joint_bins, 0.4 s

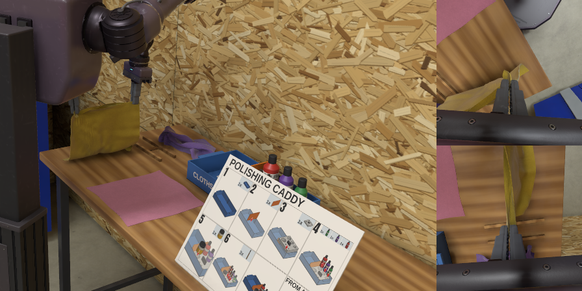R joints 111 10 -128 91 -54 25 22, 486 -38 202, -7 4 -100, 52 85 0, 2. L joints 117 20 -125 135 -55 -3 -141, 304 73 202, 7 -4 -100, -36 93 -6, 3. Torso joints 878. Base. Camera -1156 -914 846, 87 30 -39, 36 -93 8

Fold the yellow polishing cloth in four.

116 143 130 140 125 109 122 2 111 105 128 119 130 114 139 2 128 128 128 128
